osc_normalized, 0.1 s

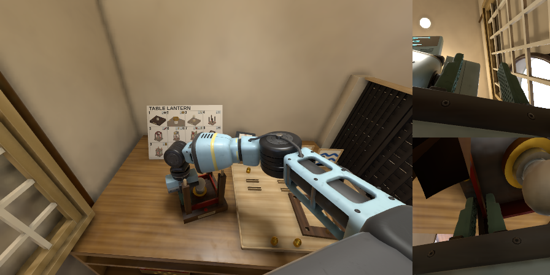R 464 -57 914, -20 -3 -98, 1 -100 2, 16. L 118 266 1051, 48 5 88, 4 100 -7, 52. Base. Camera 104 -26 1455, 78 -25 -57, -30 -95 0

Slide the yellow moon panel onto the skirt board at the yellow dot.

[0.000, 0.000, 0.028, 0.000, 0.000, 0.000, 0.71, 0.000, 0.000, 0.000, 0.000, 0.000, 0.000, 0.06, 0.000, 0.000, 0.000]
